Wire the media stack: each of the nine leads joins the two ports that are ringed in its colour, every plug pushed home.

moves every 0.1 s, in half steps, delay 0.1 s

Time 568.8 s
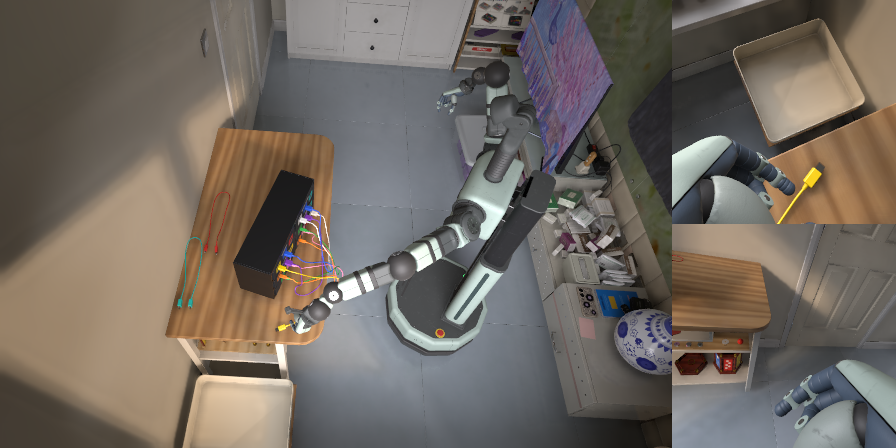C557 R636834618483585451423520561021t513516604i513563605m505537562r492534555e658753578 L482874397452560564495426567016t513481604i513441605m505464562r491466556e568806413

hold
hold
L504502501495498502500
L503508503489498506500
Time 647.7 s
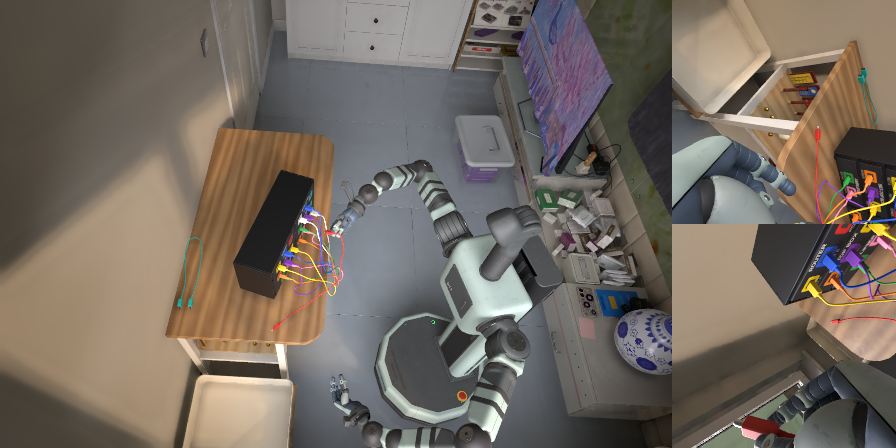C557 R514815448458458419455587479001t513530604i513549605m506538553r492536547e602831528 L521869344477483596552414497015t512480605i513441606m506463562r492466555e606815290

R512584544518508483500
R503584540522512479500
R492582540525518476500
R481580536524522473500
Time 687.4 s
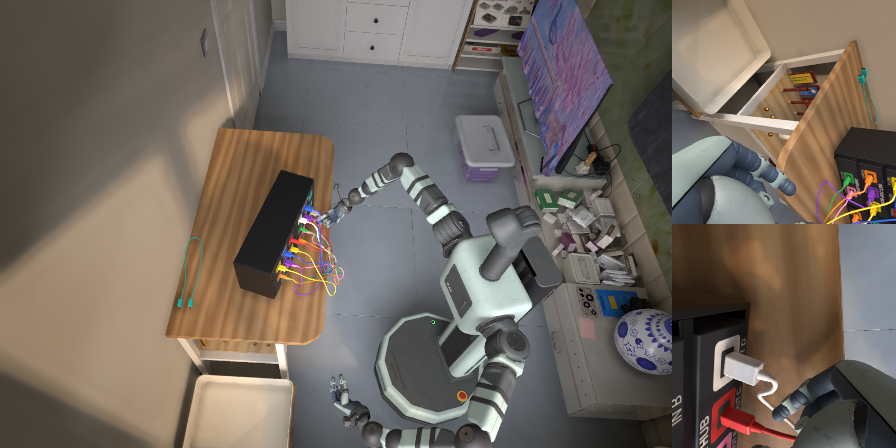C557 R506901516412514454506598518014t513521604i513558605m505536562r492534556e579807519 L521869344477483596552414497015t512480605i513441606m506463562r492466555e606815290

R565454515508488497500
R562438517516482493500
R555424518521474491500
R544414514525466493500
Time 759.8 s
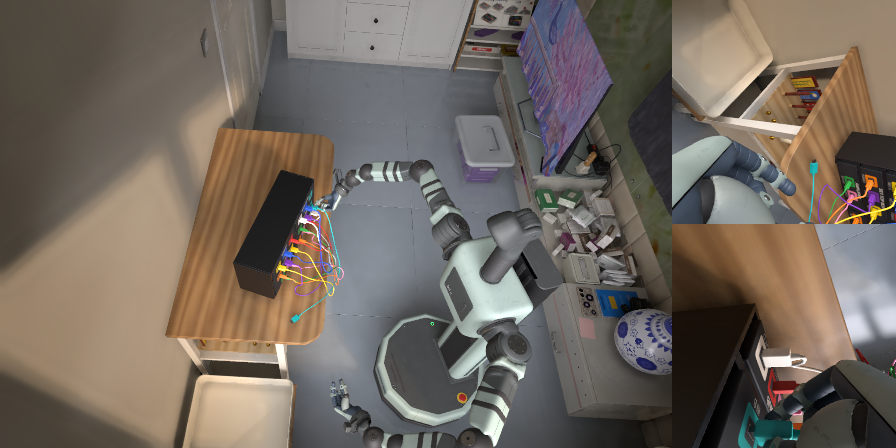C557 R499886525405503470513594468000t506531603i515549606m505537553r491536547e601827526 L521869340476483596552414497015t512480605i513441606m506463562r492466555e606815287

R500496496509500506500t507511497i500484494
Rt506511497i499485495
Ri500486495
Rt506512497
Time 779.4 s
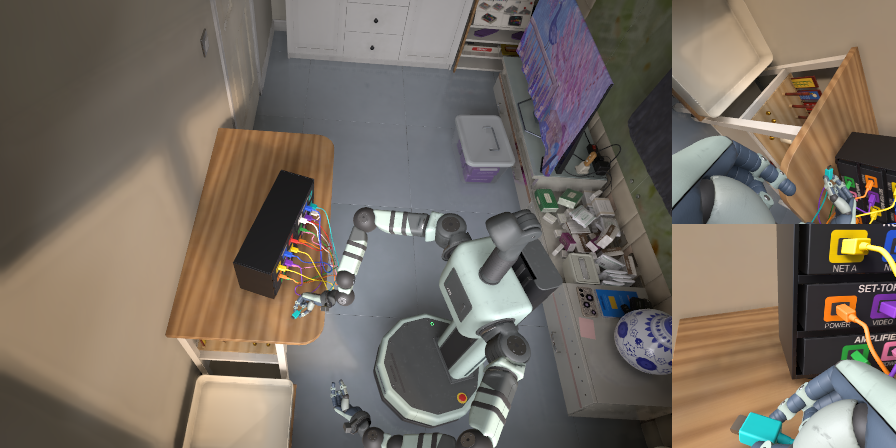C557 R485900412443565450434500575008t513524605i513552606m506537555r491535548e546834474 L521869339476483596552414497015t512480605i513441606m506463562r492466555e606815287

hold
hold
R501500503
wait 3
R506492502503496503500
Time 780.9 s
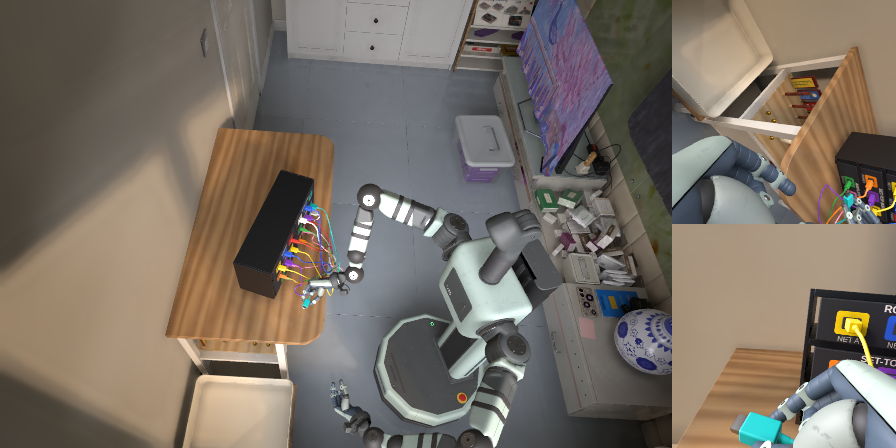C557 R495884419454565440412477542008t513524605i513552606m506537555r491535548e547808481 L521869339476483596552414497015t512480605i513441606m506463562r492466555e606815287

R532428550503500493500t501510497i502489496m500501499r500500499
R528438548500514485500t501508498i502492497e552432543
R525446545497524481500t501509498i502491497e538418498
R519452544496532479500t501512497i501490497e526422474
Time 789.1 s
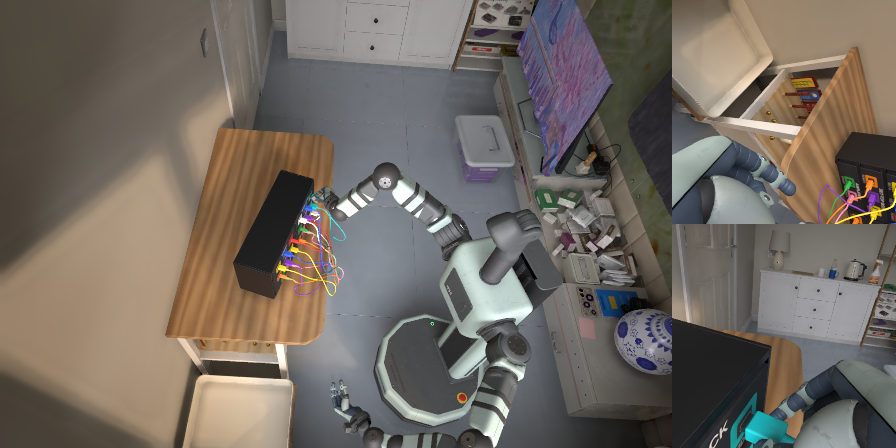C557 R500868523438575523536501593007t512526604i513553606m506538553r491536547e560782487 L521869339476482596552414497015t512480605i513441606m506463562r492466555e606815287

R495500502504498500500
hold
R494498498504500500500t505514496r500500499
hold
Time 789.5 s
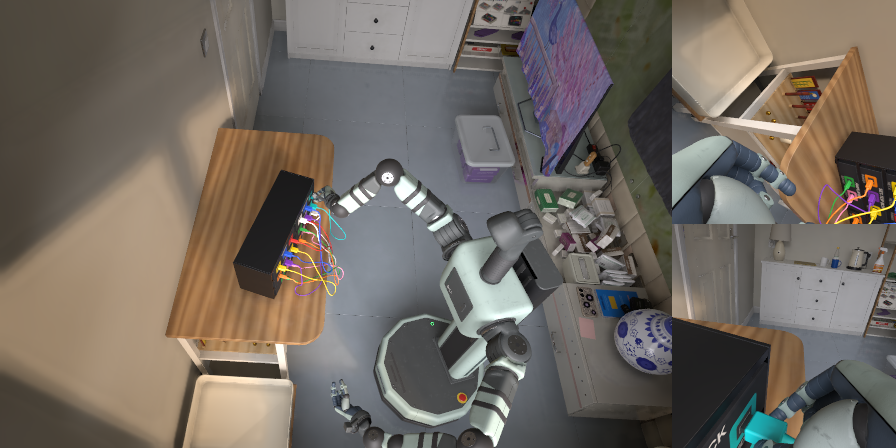C557 R500868523438575522536502593007t512526604i513553606m506538553r491536547e560782486 L522869339476483596552414497015t512480605i513441606m506463562r492466555e606815287

hold
hold
R499500502
R503500503
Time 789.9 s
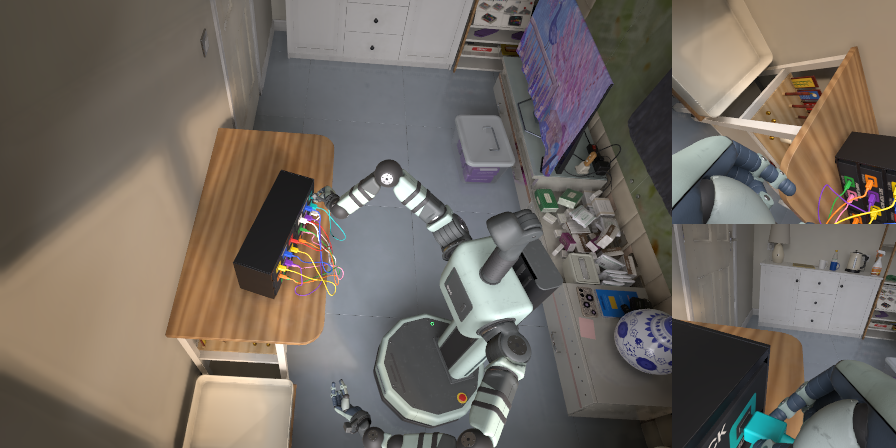C557 R500868523438575523536501593007t512526604i513553606m506538553r492536546e559783486 L522869340476483596552414497015t512480605i513441606m506463562r492466555e606815287

R503500503
hold
hold
R497498501502498501500t505519494i503480492r500500501
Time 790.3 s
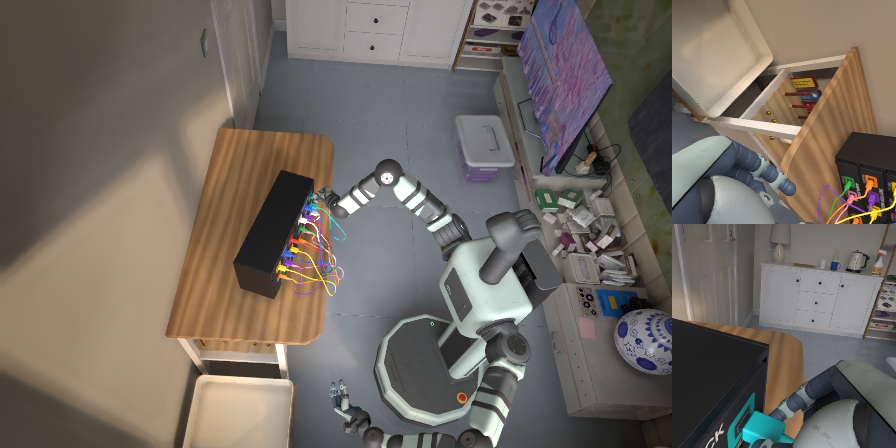C557 R500868523437574523536501593007t513525604i514552606m506538553r492536546e560782486 L521869339476483596552414497015t512480605i513441606m506463562r492466555e606815287

R493496501504498501500t506530486i506469484m500500501
R490496503t507536481i507464478
R487496501i507463477
R485496500
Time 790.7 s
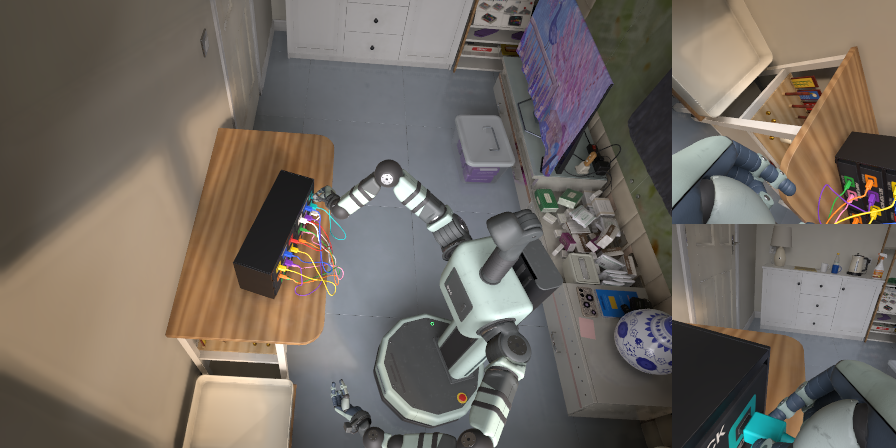C557 R500868523437574524535499594006t512526604i513552606m506538553r491536547e559783485 L522869339476483596552414497015t512480605i513441606m506463562r492466555e606815287

R482498501t508535481m500500499
R480498501i508464478r500500499
R478498500
R478498502
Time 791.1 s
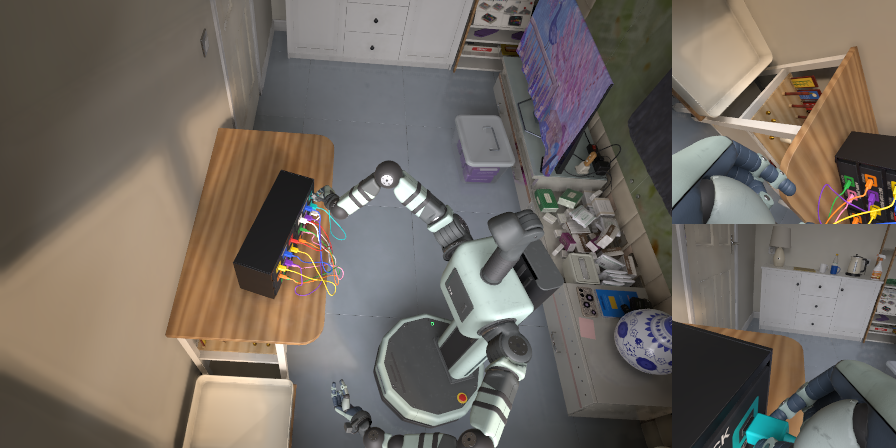C557 R499868523438574524536499593005t511527604i513553606m506538553r491536547e558783484 L522869339476482596552414497015t512480605i513441606m506463562r492466555e606815287

Rt507534481i509462477
R482500501501498503500
R482500501
hold
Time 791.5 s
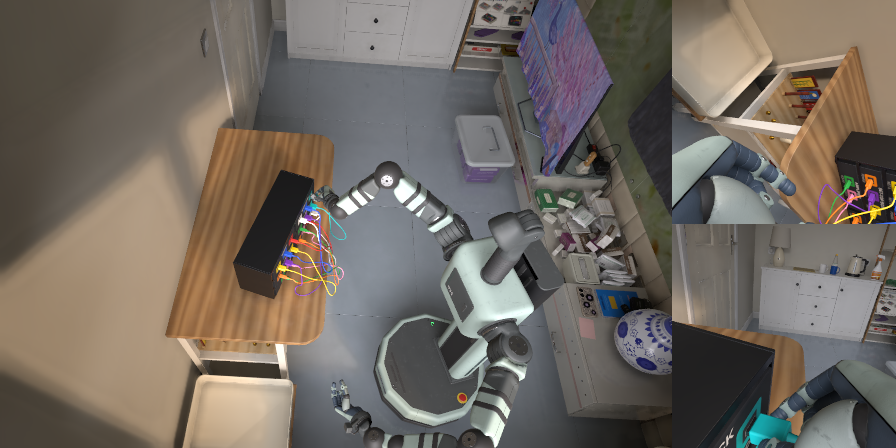C557 R499867523438575525536499593005t509529603i512554606m506538553r492536546e558783484 L522869339476482596552414497015t512480605i513441606m506463562r492466555e606815287

R483504504
R483510506
hold
hold
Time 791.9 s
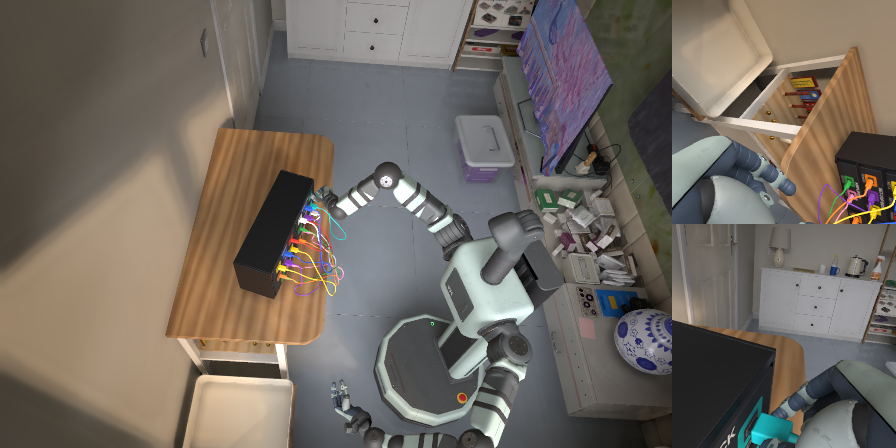C557 R499868523438574525536498593004t507530602i512555606m506538553r492536546e558784484 L522869339476482595552414497015t512480605i513441606m506463562r492466555e606815287

R486500498t510531483
R487494495
R485494494
R487494495
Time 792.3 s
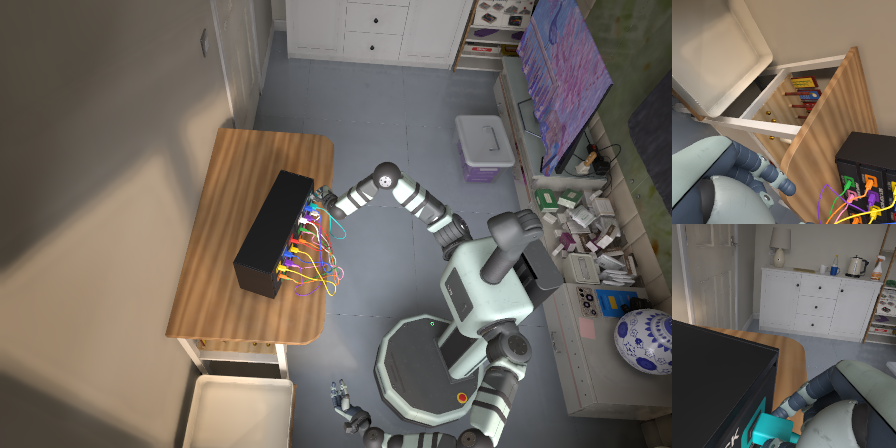C557 R498868523438574525536499593004t507531602i512556606m506538553r492536546e558784484 L522869340476483596552414497015t512480605i513441606m506463562r492466555e606815287

R487494495
R487496495
R488498497
R490502498
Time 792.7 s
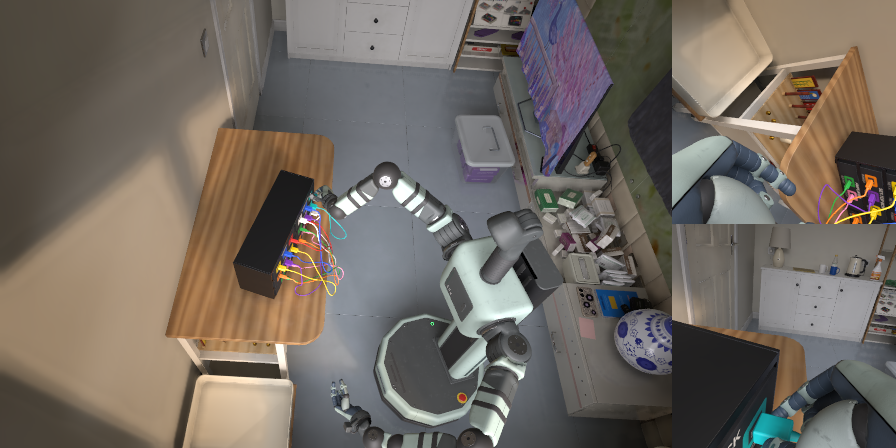C557 R498868523438575525536499593003t507531602i512556606m506538553r492536546e558784484 L522869340476483596552414497015t512480605i513441606m506463562r492466555e606815287

hold
hold
hold
hold
R487502499497498503500
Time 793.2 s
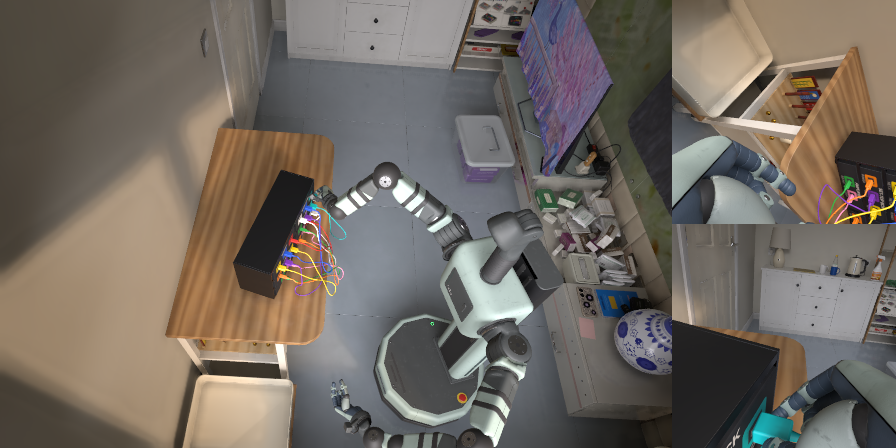C557 R498868523438574525536499593003t507531602i512556606m506538553r492536546e558784484 L522869339476483596552414497015t512480605i513441606m506463562r492466555e606815287

R487506501492498503500
hold
hold
R488502497
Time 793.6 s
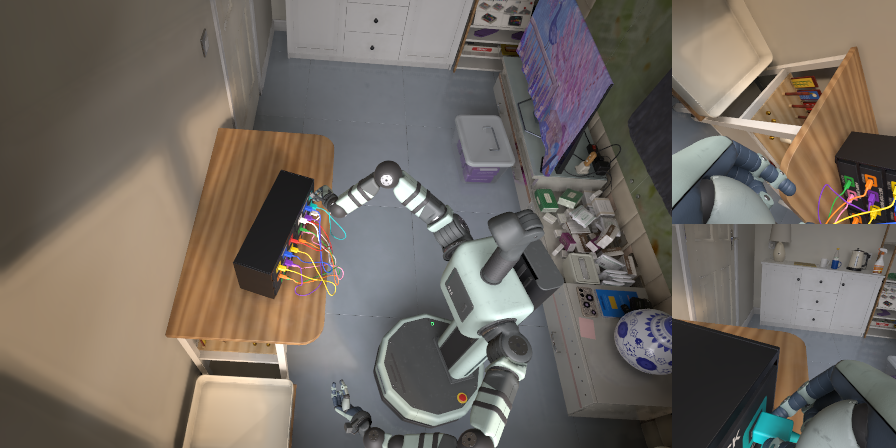C557 R498868523437574523536502593003t507531602i512556606m506538553r492536546e558784485 L522869339476483595552414497015t512480605i513441606m506463562r492466555e606815287

R487498495
R485496494
R486494492t510530484
R487494495499496504500
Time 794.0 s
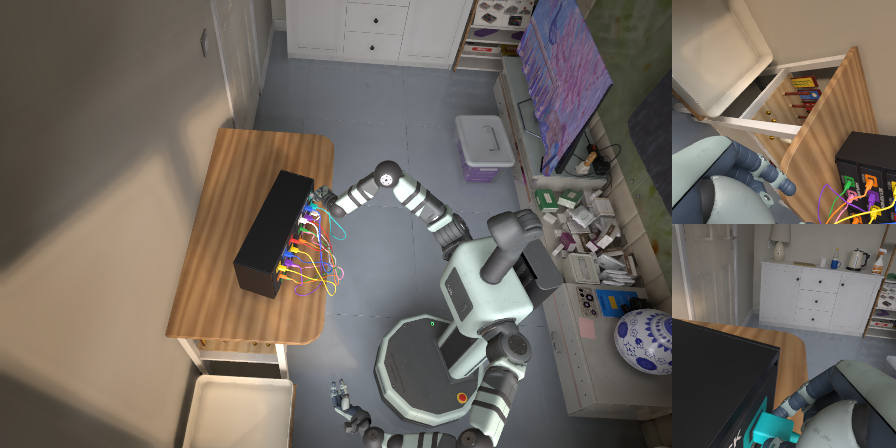C557 R498868523438575523536502593003t507531602i512556606m506538553r492536546e558783485 L522869340476483596552414497015t512480605i513441606m506463562r492466555e606815287

R487496495
R488498497
R487502499
hold
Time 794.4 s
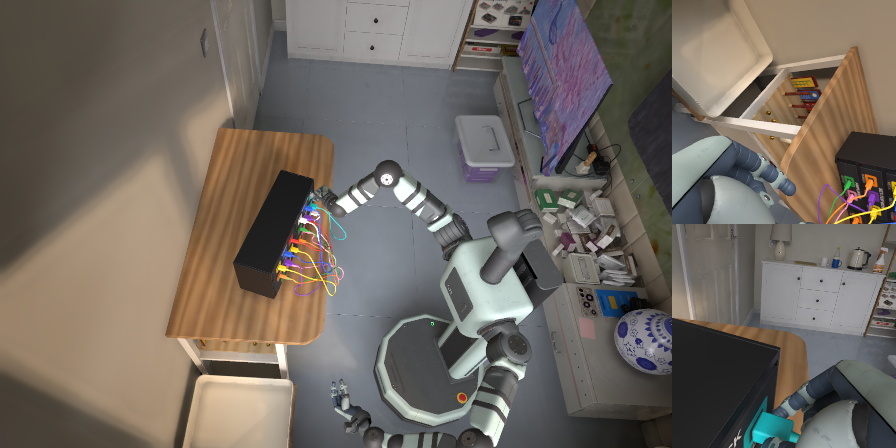C557 R498868523437575522536502593004t507531602i512556606m506538553r492536546e559783485 L522869340476483596552414497015t512480605i513441606m506463562r492466555e606815287

hold
hold
R494500500
R499500502
R503500503
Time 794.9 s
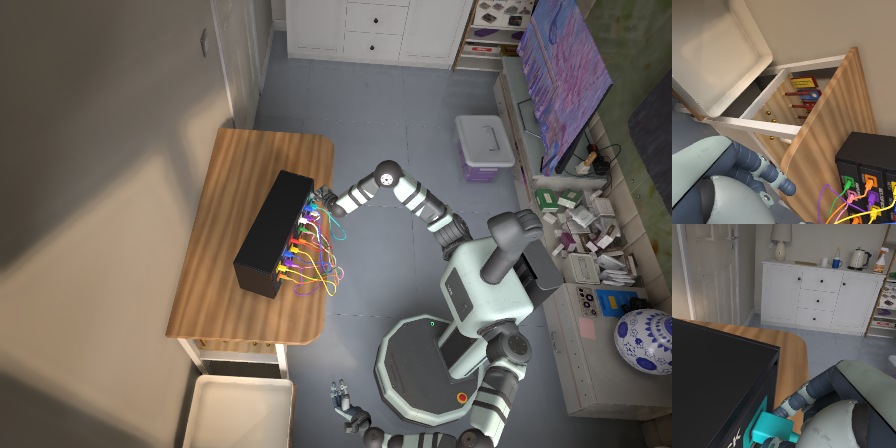C557 R498868523437574522535502594004t508530602i512556606m506538553r492536546e559783486 L522869339476483596552414497015t512480605i513441606m506463562r492466555e606815287

R505500504
R506500502
R506500500
Rt508529485i508462479
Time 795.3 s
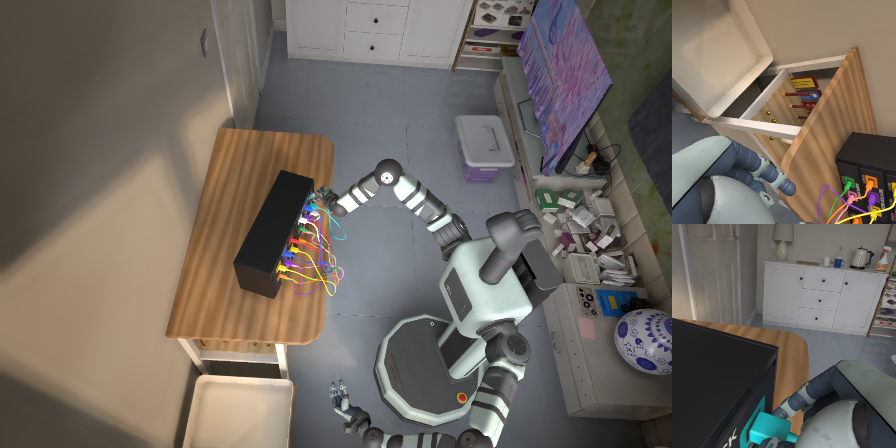C557 R498868523436574521534503594004t509529603i512555606m506538552r492536546e560783487 L521869339476483595552414497015t512480605i513441606m506463562r492466555e606815287

Rt506522491i506469486r500501500
Rt505515495i504476491m500501499r500501499
Rt504515495i503478492
Ri503479492r500499500
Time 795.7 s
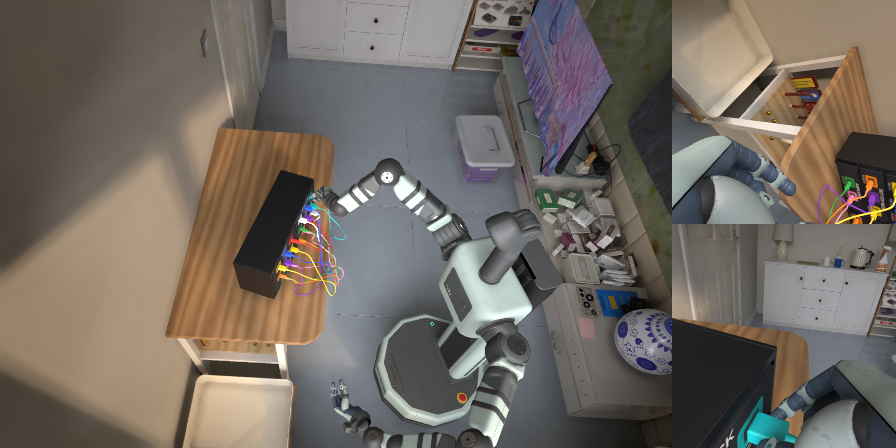C557 R499868524436574521534503594006t510527604i514553606m506538552r491537546e560782487 L521869340476483596552414497015t512480605i513441606m506463562r492466555e606815287

Rt504518494i503480493m500500501r500500501
R504498501
hold
hold
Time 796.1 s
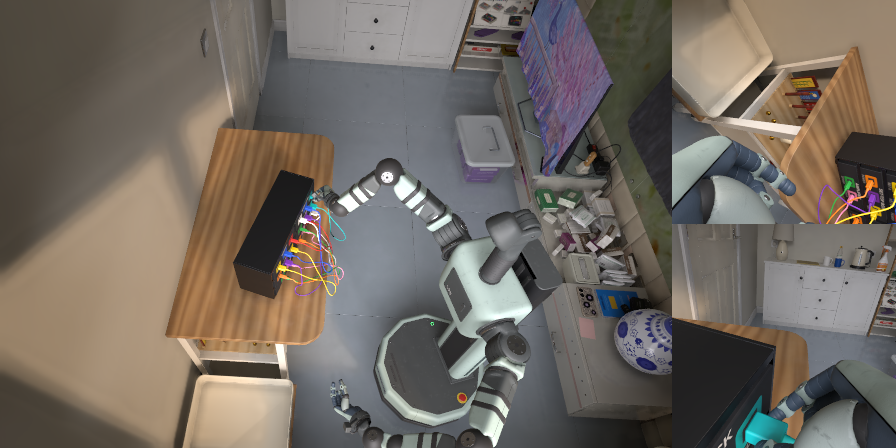C557 R499868524436574521534503594007t511526604i515552606m506538553r491537547e560782487 L521869340476483596552414497015t512480605i513441606m506463562r492466555e606815287

Rt503519493
hold
Rt502513496i501487496
R503498499t501503499i500497499
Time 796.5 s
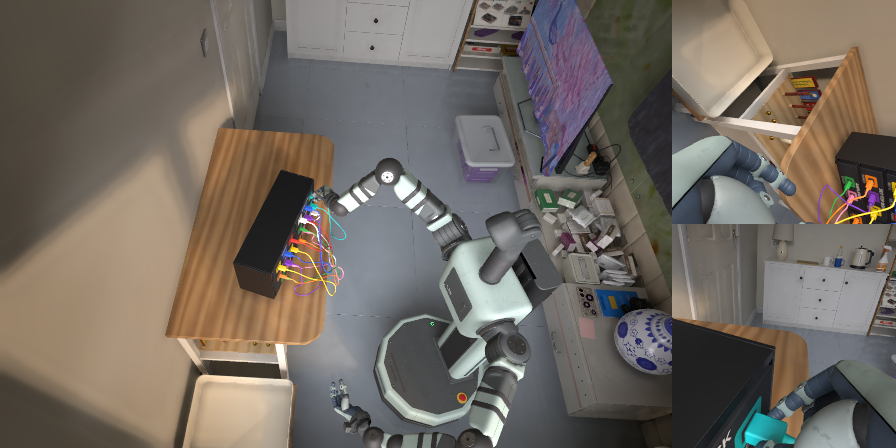C557 R499868524436574521534503594007t510526604i515553606m506538553r491537547e560782487 L521869340476483596552414497015t512480605i513441606m506463562r492466555e606815287

Rt501499500i500501500
hold
Rt501499500
Rt500499500i500500499
Rt500496500i500503499
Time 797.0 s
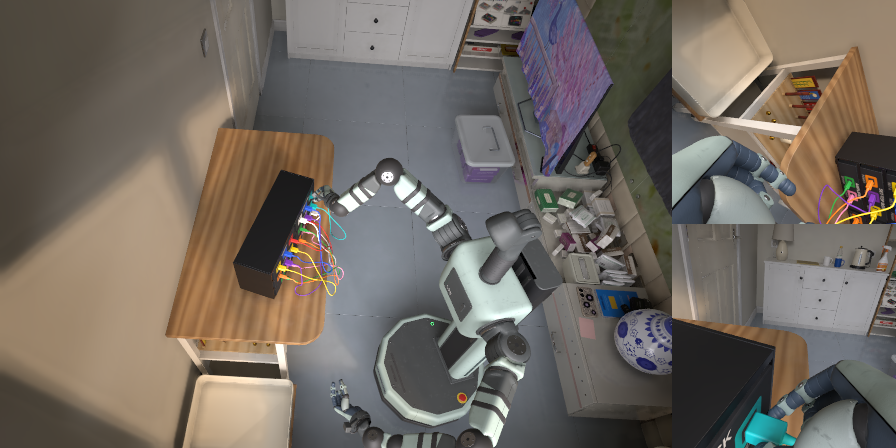C557 R499868524436574521534503594010t511524604i515555607m506538553r491537547e560782487 L521869340476483596552414497015t512480605i513441606m506463562r492466555e606815287

Rt501492500i499508499m500499503r500498503
Rt501490500i498510499m500500505r500499504
Rt501489500i498510499m499500505r500499504
Rt501492500i498507500m499500505r500499505
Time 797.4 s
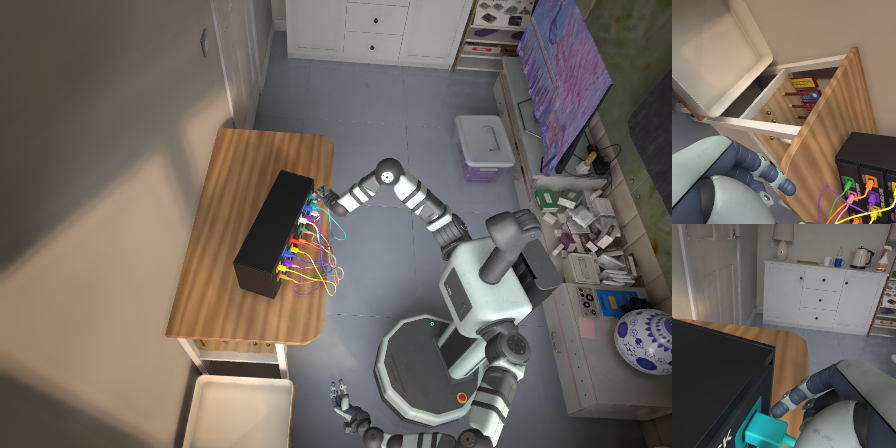C557 R499868524436574521534503594019t511518604i514561605m506538555r492535549e560782487 L521869340476483596552414497015t512480605i513441606m506463562r492466555e606815287

Rt501496500i499504500m499499504
Rm500499504r500499504
Rr500499502
hold
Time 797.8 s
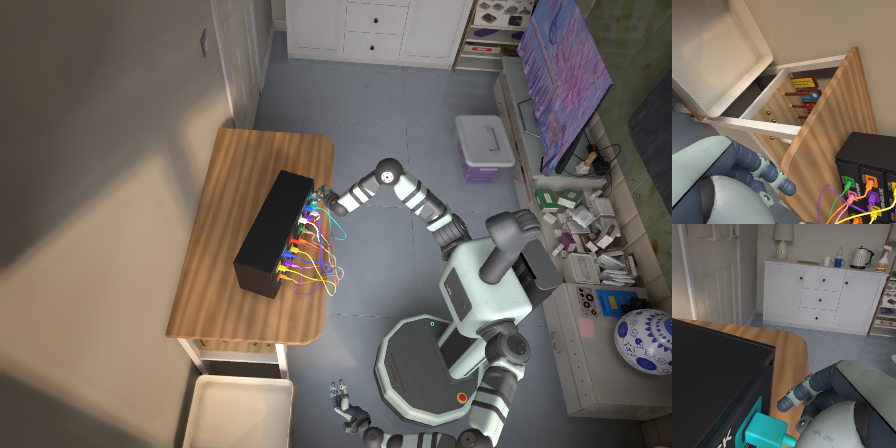C557 R499868524436574521534503594029t512511604i513568605m505537562r492534555e560782487 L521869340476483596552414497015t512480605i513441606m506463562r492466555e606815287

R504496500
R509492499
R517484496
R525474491
R536462486
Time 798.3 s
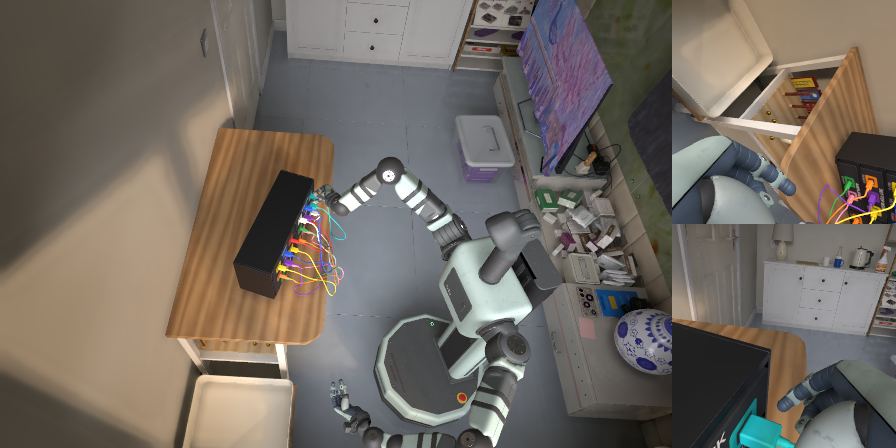C557 R501867523436574521534503594029t512511604i513568605m505537562r492534555e562781487 L521869340476483596552414497015t512480605i513441606m506463562r492466555e606815287

R544454481
R546452471498496499500
R541454458495492496500
R533460444492486493500
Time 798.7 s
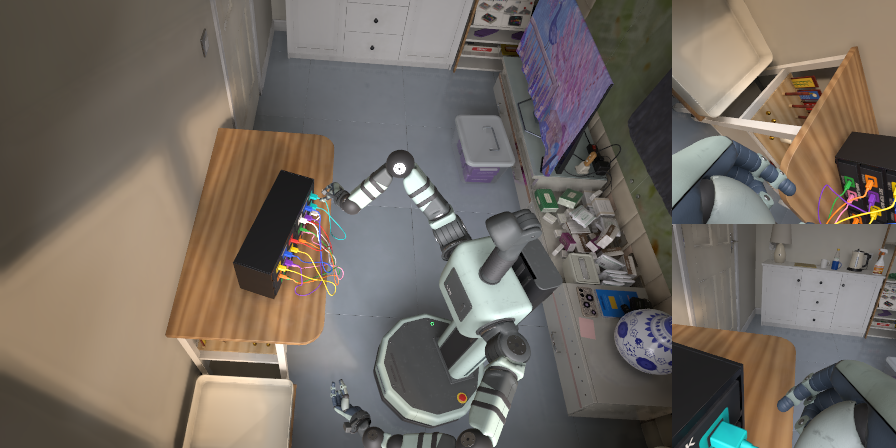C557 R509858519436574520533503594029t512511604i513568605m505537562r492534555e569772488 L521869340476483596552414497015t512480605i513441606m506463562r492466555e606815287

R524466434489482491500
R518472428486480492500
R517474425486480492500
R514478434489482491500
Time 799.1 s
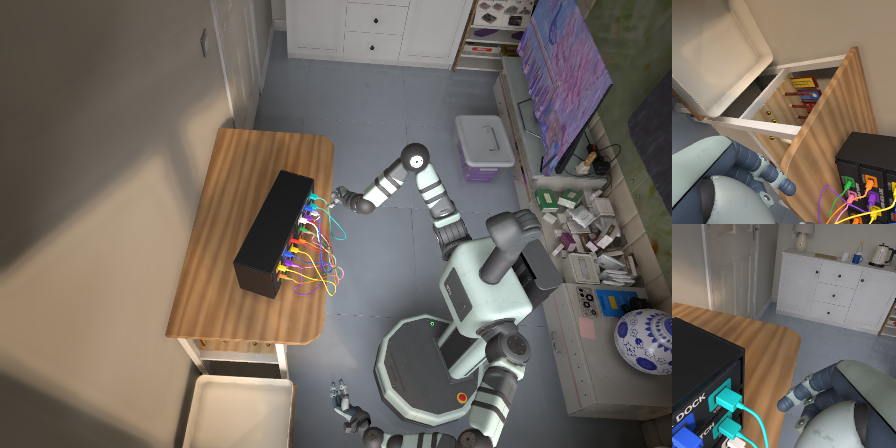C557 R515850502439579504520510598029t512511604i513568605m505537562r492534555e581762487 L521869340476483596552414497015t512480605i513441606m506463562r492466555e606815287

R512482444490484492500
R509488461491488494500
R505492476494492498500
R504496491
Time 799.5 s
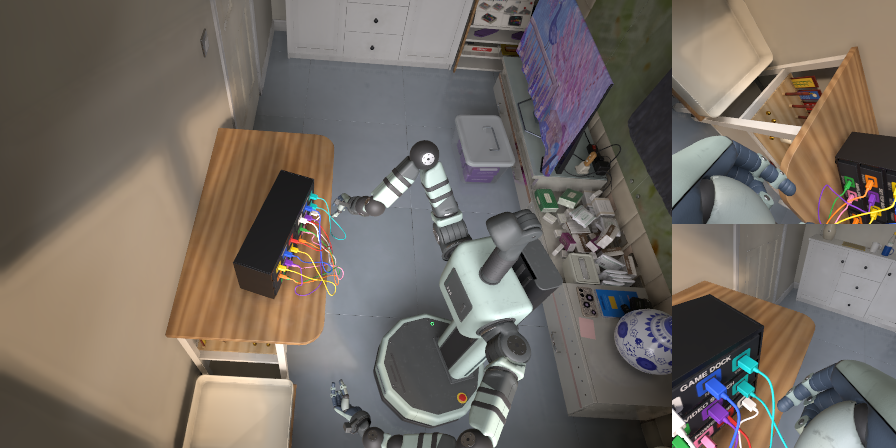C557 R517847492443582493510515598029t512511604i513568605m505537562r492534555e585760487 L521869339476483596552414497015t512480605i513441606m506463562r492466555e606815287

hold
hold
hold
hold
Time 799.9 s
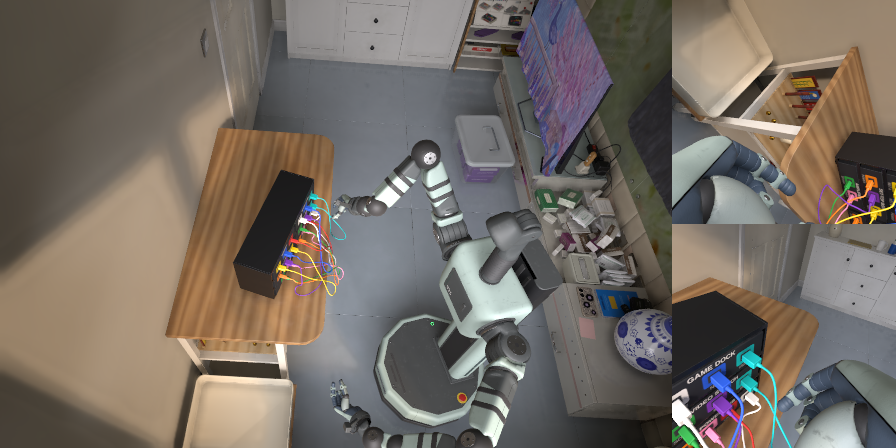C557 R517846490443582491509516598029t512511604i513568605m505537562r492534555e585760487 L521869340476483596552414497015t512480605i513441606m506463562r492466555e606815287

hold
hold
hold
hold
